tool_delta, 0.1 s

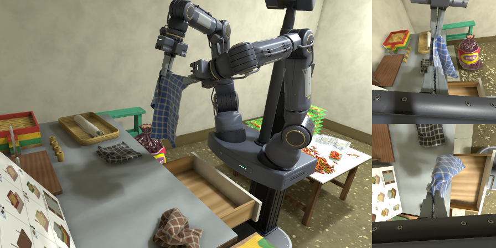R -61 208 962, -20 97 -15, 75 26 61, 2. L 21 207 854, -62 47 62, 78 26 58, 2. Base. Camera 1390, 3 39 92, 100 -7 0

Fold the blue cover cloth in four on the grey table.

R507499504500500501503 L491498493500495500499 B500500500
